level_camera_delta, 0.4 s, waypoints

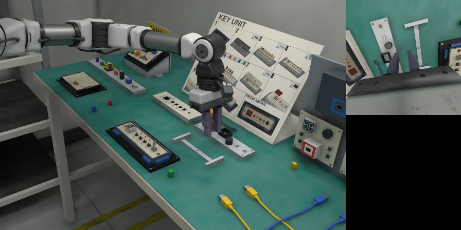R 118 546 890, 9 99 -13, -80 0 -59, 24. Base. Camera 602, 1 49 87, 100 -2 0

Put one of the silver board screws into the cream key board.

R567505489515500510500
